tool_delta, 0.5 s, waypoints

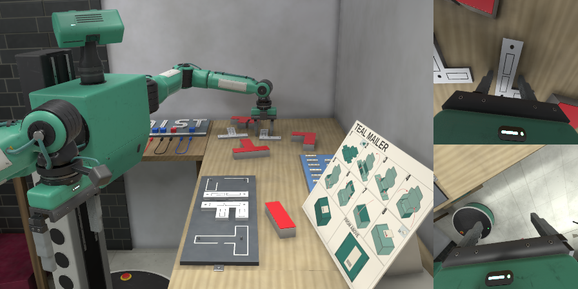R -259 384 604, 0 100 0, -36 0 -93, 110. L 189 594 1777, 0 100 0, 99 0 -15, 56. Base. Camera 606, -1 34 94, 100 4 0

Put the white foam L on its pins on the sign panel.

R500500500500500500500 L499500499500500500470 B500500500
